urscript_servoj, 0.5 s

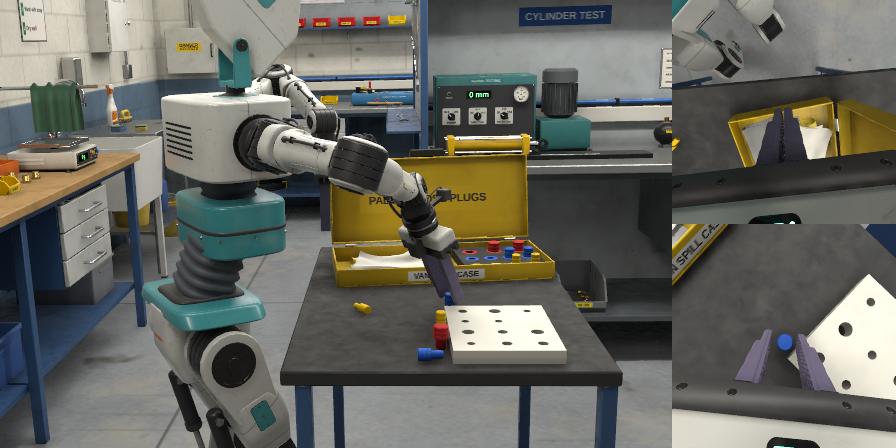R joints 64 94 -87 134 -124 55 48, 381 -364 47, 42 3 -91, 6 -100 0, 37. L joints 109 21 -105 123 101 -73 69, 310 45 125, 0 0 -100, 49 87 0, 3. Torso joints 369. Base. Camera -621 -1687 576, 47 85 -22, 87 -49 -3
servoj([1.1173, 1.6323, -1.5130, 2.3442, -2.1696, 0.9532, 0.8432]) # right
rq_move(181) # right
servoj([1.9044, 0.3677, -1.8409, 2.1517, 1.7596, -1.2808, 1.1970]) # left
rq_move(250) # left
set_torso([0.369])
set_base([0.000, 0.000, 0.0000])

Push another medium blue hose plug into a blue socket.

servoj([1.1126, 1.6279, -1.5169, 2.3390, -2.1765, 0.9473, 0.8468]) # right
rq_move(255) # right
rq_move(242) # left
set_base([0.000, 0.000, 0.0003])
